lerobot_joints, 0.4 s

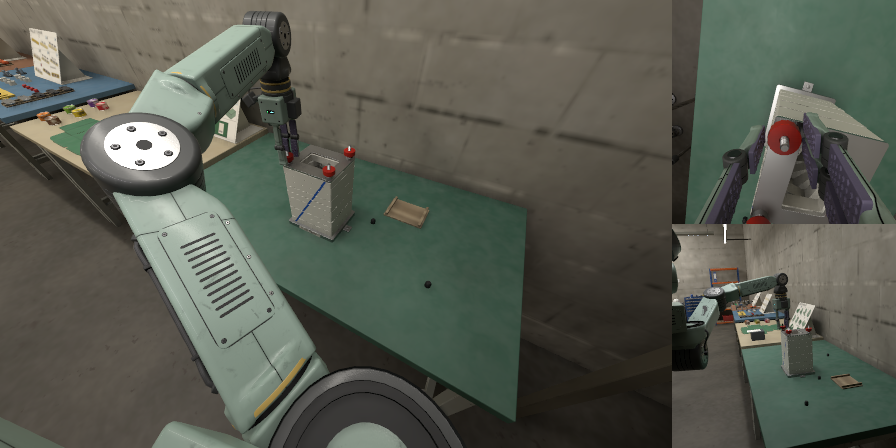R joints -65 117 93 64 64 99 -90, 747 307 250, 0 0 -100, 100 0 0, 37. Torso joints 599. Base. Camera 234 23 570, 67 20 -71, 28 -96 0
{"j1.pos": -64.9, "j2.pos": 117.2, "j3.pos": 92.6, "j4.pos": 63.5, "j5.pos": 64.4, "j6.pos": 99.5, "j7.pos": -90.1, "grip.pos": 31, "t1.pos": 599.0, "forward.pos": 0.0, "left.pos": 0.0, "turn_left.pos": 0.0}

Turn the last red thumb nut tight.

{"j1.pos": -64.7, "j2.pos": 117.4, "j3.pos": 93.3, "j4.pos": 63.5, "j5.pos": 64.1, "j6.pos": 99.3, "j7.pos": -141.2, "grip.pos": 0, "t1.pos": 600.6, "forward.pos": 0.2, "left.pos": 0.1, "turn_left.pos": 0.0}
